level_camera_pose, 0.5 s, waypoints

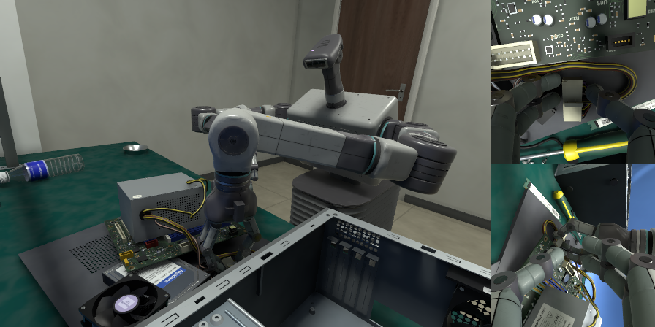R 19 230 581, 11 41 -91, -3 -91 -41, 18, tips 0 -18 146, 12 17 146, -12 17 147. L -15 330 437, -1 100 1, 92 0 40, 25, tips 0 22 145, 12 -20 147, -12 -21 146. Camera 355, 2 31 95, 100 -5 0
R505557395511541409497409459018t500500500i500500500m500500500 L496582359499600501592500540025t500500500i500500500m500500500

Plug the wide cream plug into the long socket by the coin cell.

R505558395511541409497409459018i500499500 L497584359496600501592504540024i500501500m500502500
